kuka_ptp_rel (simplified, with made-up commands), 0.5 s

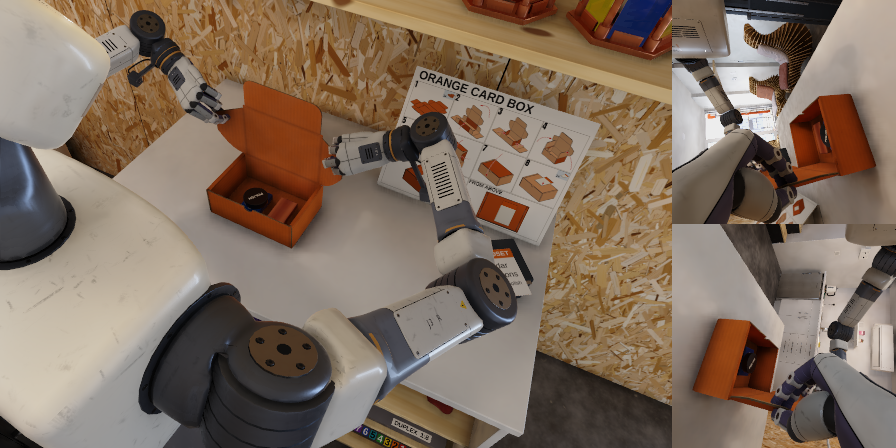R joints 63 25 -60 68 117 -75 -136, 607 -8 180, 39 66 -65, -86 52 1, 0, tips 15 41 124, 23 53 125, 7 56 125, -9 40 62, -21 40 56. L joints 51 50 -42 69 121 -91 -147, 585 280 180, 49 -59 -65, 76 64 -1, 0, tips 15 -39 123, 23 -51 124, 7 -55 125, -10 -40 62, -21 -40 56. Torso joints 691. Base. Camera -32 -313 823, 58 27 -77, 50 -86 8

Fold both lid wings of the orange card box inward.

R: PTP_REL {A1 0.60, A2 3.95, A3 -4.55, A4 12.15, A5 -6.11, A6 10.86, A7 18.33}
R: SET_ring({ring_x 0.1, ring_y -0.2, ring_z -3.1})
R: SET_little({little_x -0.6, little_y 1.1, little_z -2.8})
L: PTP_REL {A1 -3.21, A2 5.75, A3 -1.41, A4 13.53, A5 -1.99, A6 12.01, A7 15.26}
L: SET_thumb({thumb_x 0.0, thumb_y -0.8, thumb_z -1.0})
L: SET_ring({ring_x 0.2, ring_y -0.9, ring_z -3.3})
L: SET_little({little_x 0.0, little_y -0.9, little_z -3.2})
